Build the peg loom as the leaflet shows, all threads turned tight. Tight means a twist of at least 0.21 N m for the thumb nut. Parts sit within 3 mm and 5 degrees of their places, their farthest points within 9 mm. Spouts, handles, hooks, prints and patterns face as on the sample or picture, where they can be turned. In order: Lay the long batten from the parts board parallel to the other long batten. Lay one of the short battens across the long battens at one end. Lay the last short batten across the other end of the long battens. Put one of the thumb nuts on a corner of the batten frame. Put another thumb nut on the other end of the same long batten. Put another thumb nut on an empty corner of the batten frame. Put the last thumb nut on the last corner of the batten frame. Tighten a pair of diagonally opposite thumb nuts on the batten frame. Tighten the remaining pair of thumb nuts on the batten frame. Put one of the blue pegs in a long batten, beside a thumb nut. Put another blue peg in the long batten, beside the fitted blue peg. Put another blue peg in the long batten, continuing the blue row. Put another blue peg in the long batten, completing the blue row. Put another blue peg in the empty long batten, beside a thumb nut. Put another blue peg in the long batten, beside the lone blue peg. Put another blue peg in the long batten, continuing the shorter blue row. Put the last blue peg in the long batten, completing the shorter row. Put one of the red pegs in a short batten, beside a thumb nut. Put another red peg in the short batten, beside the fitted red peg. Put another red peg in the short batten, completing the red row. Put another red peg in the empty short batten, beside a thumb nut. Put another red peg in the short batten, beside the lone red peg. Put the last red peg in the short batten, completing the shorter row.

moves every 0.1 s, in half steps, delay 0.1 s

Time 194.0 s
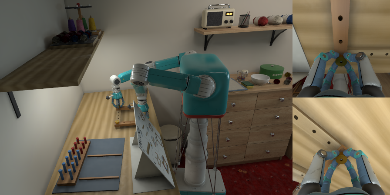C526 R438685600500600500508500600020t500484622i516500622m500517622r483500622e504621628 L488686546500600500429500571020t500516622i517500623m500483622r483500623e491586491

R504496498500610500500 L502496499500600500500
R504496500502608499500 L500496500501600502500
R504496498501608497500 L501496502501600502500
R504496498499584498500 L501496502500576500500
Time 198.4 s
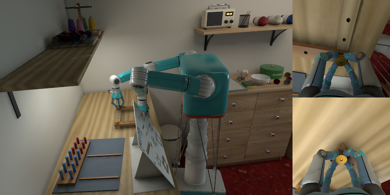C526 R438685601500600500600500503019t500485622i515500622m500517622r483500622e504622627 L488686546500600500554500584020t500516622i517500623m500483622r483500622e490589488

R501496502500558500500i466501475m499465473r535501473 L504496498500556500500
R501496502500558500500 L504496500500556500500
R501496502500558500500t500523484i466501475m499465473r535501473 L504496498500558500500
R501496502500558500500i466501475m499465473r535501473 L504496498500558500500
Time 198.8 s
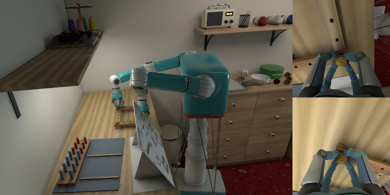C526 R438685601500600500592500462019t500485622i515500622m500518622r483500622e504622627 L488686546500600500583500555020t500516622i517500623m500483622r483500622e490590487

R501496502500558500500i466501475m499465473r535501473 L504496498500556500500i465499473m500535474r535499473
R500496500500558500500i466501475m499465473r535501473 L504496498500556500500i465499473r535499473e501496502
R501496502500558500500i466501475m499465473r535501473 L504496500500558500500i465499473r535499473
R501496502502558499500i466501475m499465473r535501473 L504496500500558500500i465499473r535499473
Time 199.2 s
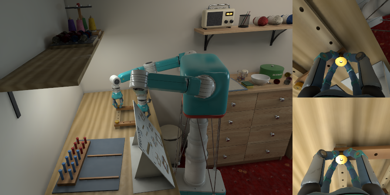C526 R438685600500600500569500428020t500485622i516500622m500518622r483500622e504622628 L488686545500600500599500517020t500516622i517500623m500483622r483500622e490590486

R499496503502556499500i466502475m499465473r535501473 L504496500500556500500i465499472r535499473
R498496501500544500500i466502475m499465473r535501473 L504496498500544500500i465499473r535499473
R501496502501530502500i466502475m499465474r535502473 L504496500500528500500i465499473r535499473
R503496501500496500500i466502475m499465474r535502473 L503496501500496500500i465499472r535499473
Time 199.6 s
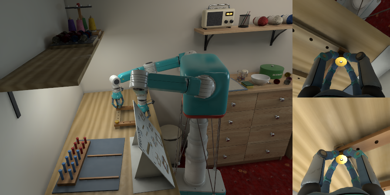C526 R438685601501600500539500408020t500485622i516500623m500518622r483500622e504622627 L488686545500600500598500480021t500516622i517500623m500482622r483500622e490591486

Ri466502475m499465474r535502473 L503496501i465499473r535499473
Ri466502475m499465474r535502473 Li465498473r535498473
Ri466502475m499465474r535502473 Li465498473r535498473
Ri466502475m499465474r535502473 Li465498472r535498473
Ri466502475m499465474r535502473 L502496499500502500500i465498473r535498473
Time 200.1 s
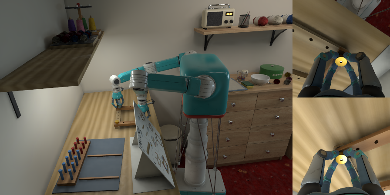C526 R438685601501600500541500409020t500485622i516500623m500517622r483500622e504622627 L488686545500600500598500482020t500516622i517500623m500483622r483500622e490591486

Ri466502475m499465474r535502473 L502496499500514500500i465498473r535498473
Ri466502475m499465474r535502473 L502496499500528500500i465498473r535498473
Ri466502475m498465474r535502473 L503496501500534500500i465498473r535498473
Ri466502475m498465474r535502473 L502496499500498500500i465498473r535498473
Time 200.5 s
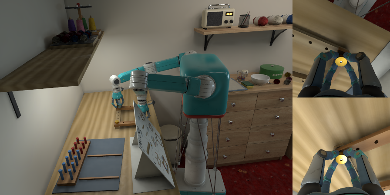C526 R438685601501600500540500409020t500485622i516500623m500517622r483500622e504622627 L487686545500600500595500470021t500516622i517500623m500482623r483500623e490592486

Ri466502475m498465474r535502473 Li465498473r535498473
Ri466502475m498465473r535502473 Li465498473m500536473r535498473
Ri466502475m498465473r535502473 Li465498473r535498473
Ri466502475m498465473r535502473 Li465498473r535498473
Rt500521487i470502480m499469479r531502478 Lt500479487i469498478m500531478r531498478
Rt500509495i486501493m499485493r515501493 Lt500491496i485499493m500515493r515499493
Rt500499500i501500500m500501500r500500501 Lt500501500i501500500m500499500r499500500
R502494499t500498500i502500500m500502500r498500500 L503494501t500502500i501500500m500498500r498500500
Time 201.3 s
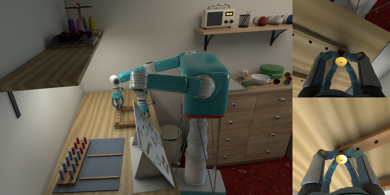C526 R438685601501600500540500409021t500484622i516500623m500518623r482500623e504622627 L487686545500600500597500474022t500517623i518500623m500482623r482500623e490592485

Rt500497500i502500500m500503500r497500500 L503494501500500500500t500503500i502500500m500498500r498500500
R503484501t500497499i503500499m500503499r497500499 L501484502t500503499i503500499m500497499r497500499
R503468501t500493501i508500500m500506500r493500500 L498470501t500506500i507500500m500495500r494500500
R504444500t500494501r494500500 L496456502500492500500i506500500m500495500r494500500
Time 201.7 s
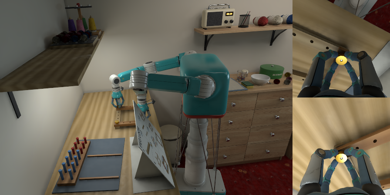C526 R438683601501600500540500408028t500480622i520500623m500521623r479500623e504622628 L487684546500600500597500474029t500521622i520500623m500479623r479500623e490591485

R510424498t500495501 L494450502500480500500r496500500
R521412498 L496456502500470500500
R533412497m500501500 L498466501498464501500
R551422498t500499500 L500472500500460500500
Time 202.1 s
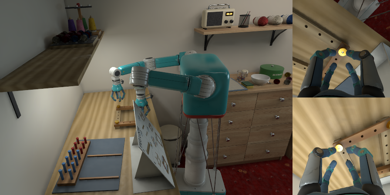C526 R441668600500600500540500408039t500474623i526500623m500526623r474500623e504615634 L486675546500600500600500490038t500525623i526500623m500474623r474500623e491586484

R568436497 L497472499500458500500e506476499
R585458494 L499472498500458500500
R595476492 L499472498500458500500
R599488492 L499472498500460500500
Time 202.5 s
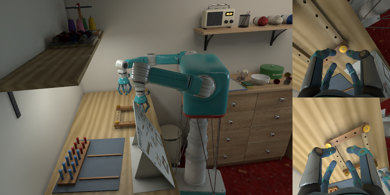C526 R457657599500600500540500408040t500473623i527500623m500526623r474500623e507611648 L485670546500600500598500521038t500525623i526500623m500474623r474500623e492581483

R601492492499498498500 L499472498500460500500
R603496491 L500472500500460500500
R601496492 L499472498498460501500
R596496491 L497474499498460501500
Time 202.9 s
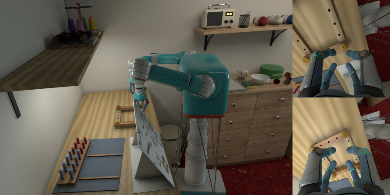C526 R478656598500600500540500409040t500473623i527500623m500526623r474500623e512612659 L485664546500600500587500550038t500525623i526500623m500474623r474500623e493577482

R588496493 L499474498500464500500
R569498494 L499474498500474500500
R547498497 L499476498500482500500e508480499
R525498498 L500484500
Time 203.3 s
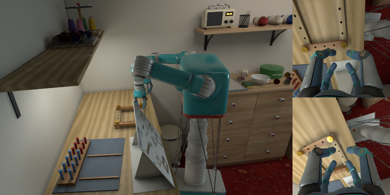C526 R495656596500600500541500409040t500473623i527500623m500526623r474500623e515613664 L484659545500600500573500569038t500525623i526500623m500474623r474500623e495573482

hold
hold
hold
hold
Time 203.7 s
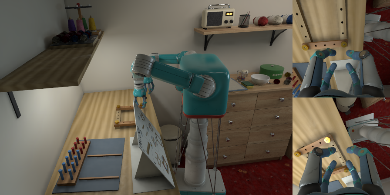C526 R497656596501600500541500409040t500473623i527500623m500526623r474500623e515614664 L484658545500600500571500570038t500525623i526500623m500474623r474500623e495571482

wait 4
L502498499 B497500500
B486500500
R506496499 B471500500
B461500500
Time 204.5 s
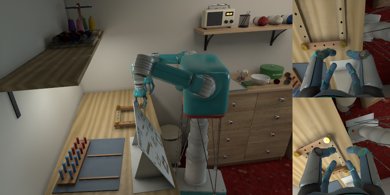C526 R498656596501600500541499409040t500473623i527500623m500526623r474500623e518614664 L486659545501600500571500570038t500525623i526500623m500474623r474500623e498571482

B459500500
B467500500
L494502501 B481500500
B493500497
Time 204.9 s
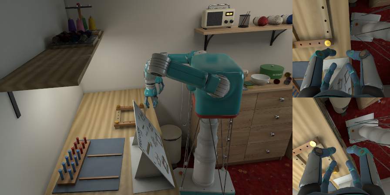C526 R516655594500600500541500409040t500473623i527500623m500526623r474500623e533614662 L503658543500600500571500570038t500525623i526500623m500474623r474500623e514571480

B499500488
B500500475
R505496502 L505496502 B500499464
B500498455
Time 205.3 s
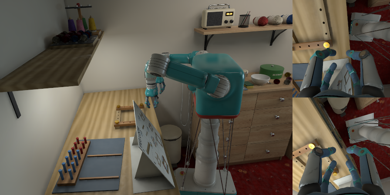C526 R518656596501600500538500407040t500473623i527500623m500526623r474500623e539614664 L503659546500600500574500568038t500525623i526500623m500474623r474500623e513571483

B500497446
L498498501 B501495437
R501498502 B501493430
R501498502500502500500 L501498502 B500491429
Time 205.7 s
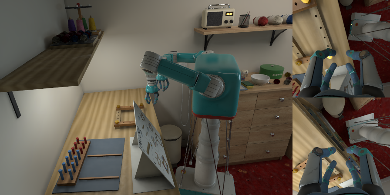C526 R526656608501600500523500403040t500473623i527500623m500526623r474500623e557614672 L504658561500600500583500555038t500525623i526500623m500474623r474500623e503572497

B500488427
L500498500 B501486423
R501498501 B502483422
B503481426
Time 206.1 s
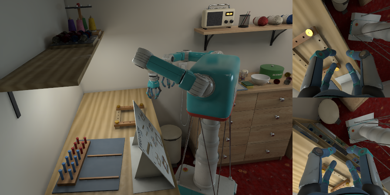C526 R541656621501600500500500400040t500473623i527500623m500526623r474500623e585614677 L508658580500600500593500536038t500525623i526500623m500474623r474500623e493572518

B503478434
B503475445
B502473452
B502471457
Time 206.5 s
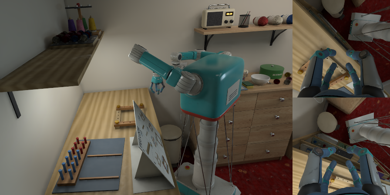C526 R556656633501600500477500403040t500473623i527500623m500526623r474500623e611614677 L516658600500600500599500514038t500525623i526500623m500474623r474500623e487572542

R500498500 B501469464
B501467476
B500466485
hold
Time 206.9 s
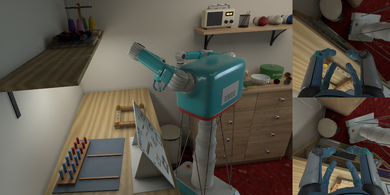C526 R565656638501600499466500406040t500473623i527500623m500526623r474500623e625614674 L520658610500600500600500502038t500525623i526500623m500474623r474500623e485572556

R501496498500498500500 L502496496
hold
hold
hold
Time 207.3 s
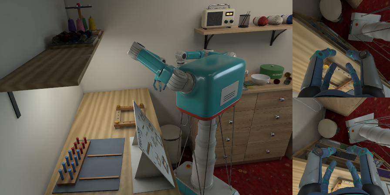C526 R565656638501600499466500406040t500473623i527500623m500526623r474500623e626614674 L521658610500600500600500501038t500525623i526500623m500474623r474500623e485572557

hold
hold
R501498498
hold
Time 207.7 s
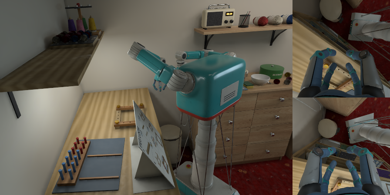C526 R565656638501600499466500406040t500473623i527500623m500526623r474500623e625614674 L521658610500600500600500501038t500525623i526500623m500474623r474500623e485571557

hold
B499500500
B491500500
B476500499
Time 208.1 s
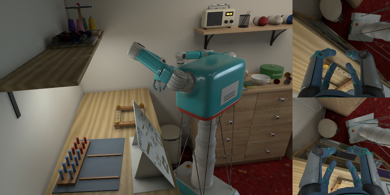C526 R565656638501600499466500406040t500473623i527500623m500526623r474500623e625614674 L520658610500600500600500502038t500525623i526500623m500474623r474500623e485572556

B467501494
B469503481
B481503487
B493503486
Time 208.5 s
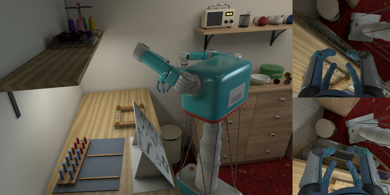C526 R572655628500600500468500405040t500473623i527500623m500526623r474500623e631614667 L528658599499600500600501503038t500525623i526500623m500474623r474500623e492571546

B499503484
B500503477
B499502468
B499501459
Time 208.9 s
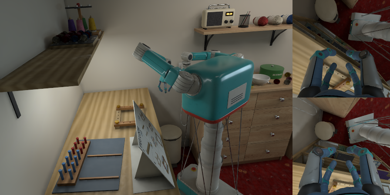C526 R576656630501600499463500407040t500473623i527500623m500526623r474500623e638614664 L531659604500600499600500498038t500525623i526500623m500474623r474500623e494572551

R501498503 L501498503 B500500449
B501499439
R502498501 B501497433
B500494430
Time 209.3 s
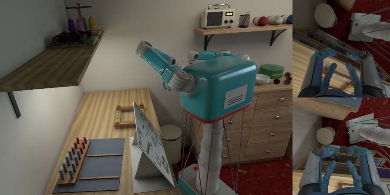C526 R590656632501600499449500414040t500473623i527500623m500526623r474500623e656614657 L541658613500600500599500483038t500525623i526500623m500474623r474500623e496572567

L500498500 B500492427
R502498500 B500489424
B500487425
B499484428
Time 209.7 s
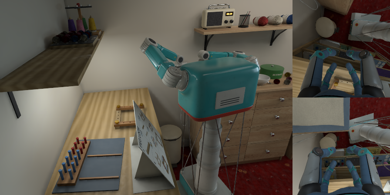C526 R610656633500600499431500427040t500473623i527500623m500526623r474500623e680614642 L558658625500600500592500461038t500525623i526500623m500474623r474500623e504572590

B498481433
B497478436
B497475437
R500498500 B497473439
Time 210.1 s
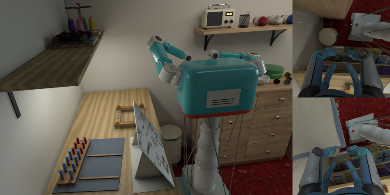C526 R628656630500600499417500444040t500473623i527500623m500526623r474500623e698614624 L575658633500600500582500443038t500525623i526500623m500474623r474500623e515572611

L502498499 B498470447
B499468454
B500467463
B500465474
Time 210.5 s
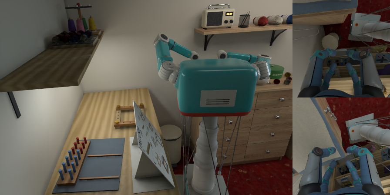C526 R640656625500600499410500457040t500473623i527500623m500526623r474500623e709614608 L589658636500600500572500430038t500525623i526500623m500474623r474500623e526572624

B501464481
L498496494
hold
hold
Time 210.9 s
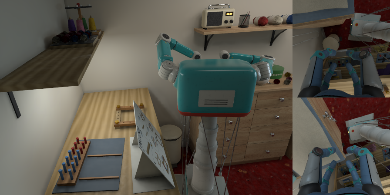C526 R643656622500600499408500461040t500473623i527500623m500526623r474500623e711614602 L593658636500600500569500427038t500525623i526500623m500474623r474500623e529572626

R497498499
L498496496
hold
hold
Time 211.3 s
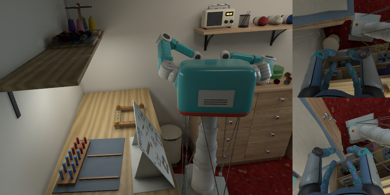C526 R644656622500600499408500462040t500473623i527500623m500526623r474500623e711614602 L593658636500600500568500427038t500525623i526500623m500474623r474500623e530572627

hold
hold
B499500500
B492500500
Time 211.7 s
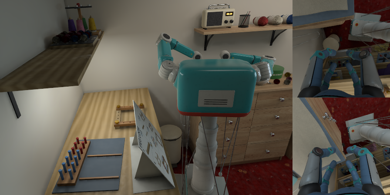C526 R644656622500600499408500462040t500473623i527500623m500526623r474500623e711614602 L593658636500600500568500427038t500525623i526500623m500474623r474500623e530572627

B482500503
B469499504
B457503485
B449503487
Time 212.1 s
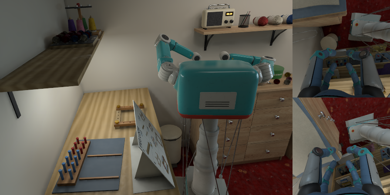C526 R641656615500600499408500460040t500473623i527500623m500526623r474500623e709614595 L590659628500600499570500428038t500525623i526500623m500474623r474500623e527572616

B444502492
B444502494
B449502494
B459502496
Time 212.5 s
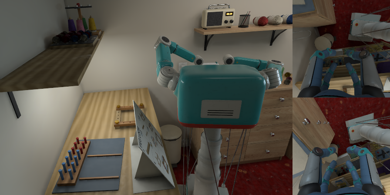C526 R639656590500600499408500461040t500473623i527500623m500526623r474500623e707614570 L589658604500600500569500427038t500525623i526500623m500474623r474500623e526572594

B472502497
B487502498
B496502504
B499502516
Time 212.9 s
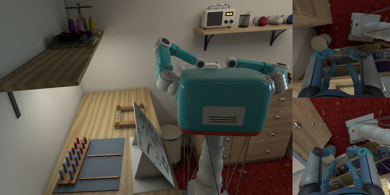C526 R638655577500600500408500462040t500473623i527500623m500526623r474500623e706614557 L588658591500600500568500427038t500525623i526500623m500474623r474500623e525572582

B500502532
B501503547
R497498499 L497498497 B501504557
L497500503 B501506565
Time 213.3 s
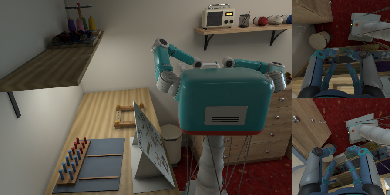C526 R633656580500600499411500455040t500473623i527500623m500526623r474500623e702614565 L581658590500600500574500432038t500525623i526500623m500474623r474500623e519572576

R498498501 B501507571
B501510571
B500513570
L500498500 B500515569
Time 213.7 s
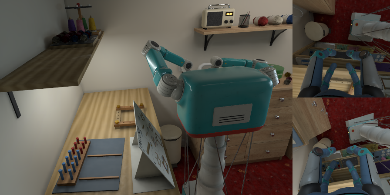C526 R615656588500600499422500437040t500473623i527500623m500526623r474500623e686614587 L563658587500600500586500449038t500525623i526500623m500474623r474500623e504572560

B500518567
R498498500 B500520561
L500498500 B500523553
B501525546
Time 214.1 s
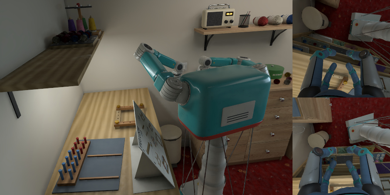C526 R597656591500600499436500423040t500473623i527500623m500526623r474500623e667614605 L546658580500600500594500467038t500525623i526500623m500474623r474500623e495572542

B502527536
B503528523
R502498498
L502496498
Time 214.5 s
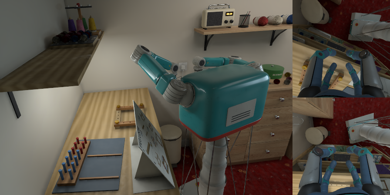C526 R588656591501600499444500417040t500473623i527500623m500526623r474500623e656614612 L539658575500600500597500477038t500525623i526500623m500474623r474500623e491572532

R505496497
hold
hold
hold
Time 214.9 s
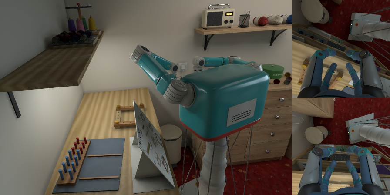C526 R588656591501600499445500417040t500473623i527500623m500526623r474500623e656614613 L538658575500600500597500478038t500525623i526500623m500474623r474500623e491572531

L502498498
hold
hold
hold
